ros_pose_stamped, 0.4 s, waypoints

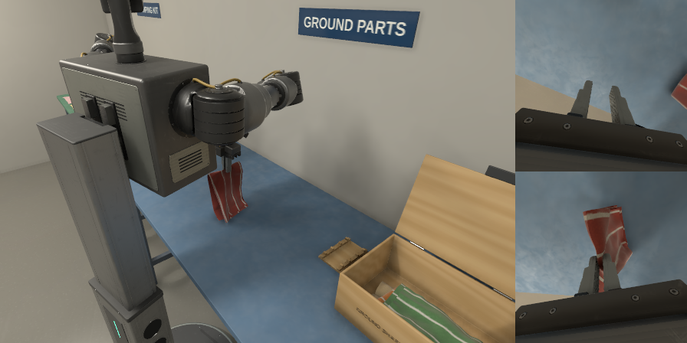R 408 69 196, 3 9 -100, -4 -99 -9, 9. L 399 380 242, 0 1 -100, 0 -100 -1, 29. Base. Camera -370 -711 803, 68 54 -49, 62 -79 -1
right_pose: {position: {x: 0.4084, y: 0.0693, z: 0.1959}, orientation: {x: -0.999, y: 0.019, z: -0.012, w: 0.047}}
right_gripper: {position: 0.0086}
left_pose: {position: {x: 0.3991, y: 0.3796, z: 0.2418}, orientation: {x: -1.000, y: -0.002, z: 0.001, w: 0.003}}
left_gripper: {position: 0.0286}
base: {forward: 0.0000, left: 0.0000, turn_left: 0.000}

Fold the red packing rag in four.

right_pose: {position: {x: 0.4122, y: 0.0131, z: 0.2330}, orientation: {x: -0.997, y: 0.038, z: -0.019, w: 0.058}}
right_gripper: {position: 0.0063}
left_pose: {position: {x: 0.3992, y: 0.3794, z: 0.2420}, orientation: {x: -1.000, y: -0.002, z: 0.001, w: 0.003}}
base: {forward: -0.0002, left: 0.0000, turn_left: 0.000}
